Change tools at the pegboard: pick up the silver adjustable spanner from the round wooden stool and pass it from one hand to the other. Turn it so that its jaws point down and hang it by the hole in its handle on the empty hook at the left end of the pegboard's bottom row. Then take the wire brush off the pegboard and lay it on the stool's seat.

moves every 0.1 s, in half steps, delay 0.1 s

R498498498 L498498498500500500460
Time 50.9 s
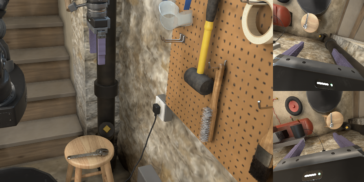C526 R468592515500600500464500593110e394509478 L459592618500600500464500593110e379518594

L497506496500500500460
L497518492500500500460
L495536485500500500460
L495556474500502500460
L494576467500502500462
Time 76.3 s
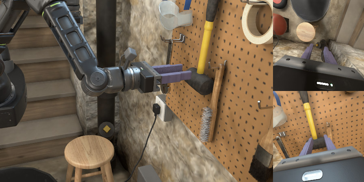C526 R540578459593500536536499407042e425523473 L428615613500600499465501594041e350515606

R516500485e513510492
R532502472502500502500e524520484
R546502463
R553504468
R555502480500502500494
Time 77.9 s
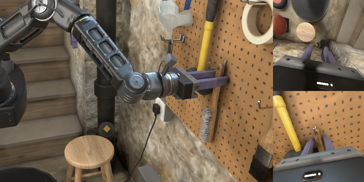C526 R565579454593500535535501407036e441537472 L428615613500600499465501594041e350515606

hold
hold
hold
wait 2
R492496499
R487494496e497496505
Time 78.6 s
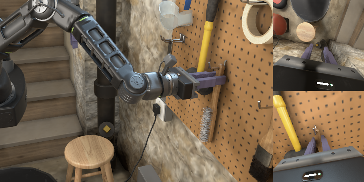C526 R565579454594500535535501406022e440537472 L428615613500600499465501594041e350515606

R482494493498500502500
R479494494497500507500
R476494492496500511500
R477496494494498513500
R479498494491498518500
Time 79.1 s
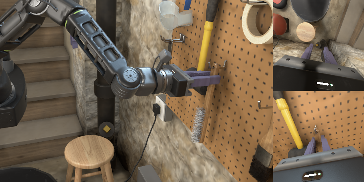C526 R560579452593507535535501406022e437533472 L428615613500600499465500594041e350515606

R481496495490500524500
R483496495489500528500
R485496495487500531500
R485494495487500531500e491490520
R485492497488500533500
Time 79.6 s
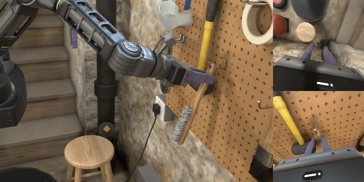C526 R555578450587537533536500407022e431527475 L428615613500600499465500594041e350515606

R485492497488500533500
R485488497487500531500
R487486496487500529500
R487484496488500526500
R487482496492500524500
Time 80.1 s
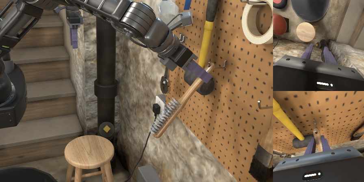C526 R552577449569567526535500406022e435530480 L428615613500600499465500594041e350515606

R487478496493500519500
R489476498494500513500
R489474498497500505500
R492478499500500502500
R492478499e494492487
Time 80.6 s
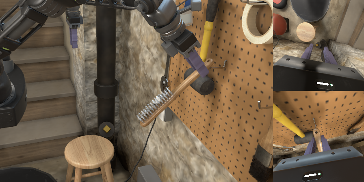C526 R549573448560577522535500406022e438533478 L428615613500600499465501594041e350515606

R492478499e489488486 L500500500
R489478498e486488490
R468490491500498500500e473476495
R447500489498496500500 L498498500
R438514503499492504500
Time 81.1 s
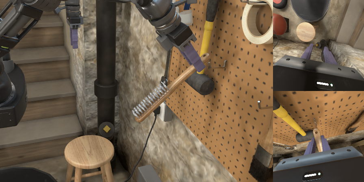C526 R542569446560577523536499407022e431526476 L429615613500600499465500594041e351515606

R441530523497486509500
R447546544494478511500
R450556560490472514500
R449562570491468516500
R448566574491468516500
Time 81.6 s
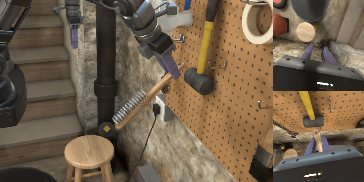C526 R530581457549583529553498415022e424521479 L429615613500600499465500594041e351515606

R448568574491468516500
R450566574491468516500e501502530
R450566574491466516500e506504533
R450566574490466514500e506506532
R452566572492468514500e506508533
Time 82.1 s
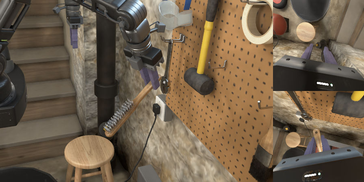C526 R515602480525591533579501439022e422520488 L429615613500600499465501594041e351515606

R451566570491468516500
R450566572491468516500
R450566572490468514500
R451566570490468514500
R451564570490468514500
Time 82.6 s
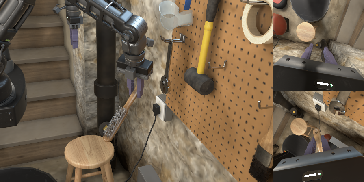C526 R502621500502596529593509465022e425524498 L428615613500600499465501594041e351515606

R451566568490468514500
R451566568490468514500
R451564570490466514500
R453562567490466514500e512540559
R450564564492468510500
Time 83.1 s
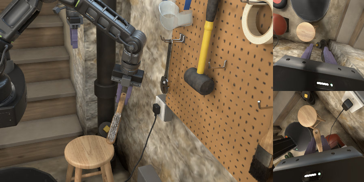C526 R491638517483597519598519492022e428530508 L428615613500600499465501594041e351515606

R448566562493468505500
R445568556496466501500
R445568555499466496500
R444568553499466492500
R442568551500466490500
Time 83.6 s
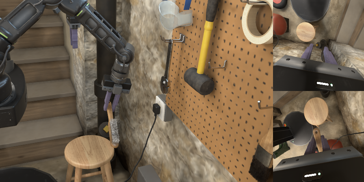C526 R475660536477597507594520527022e426538524 L428615613500600499465501594041e351515606

R442568551501466492500
R442568551501464492500
R442568551500464490500
R442568551502466489500e474528545
R442568551502466489500e474534545
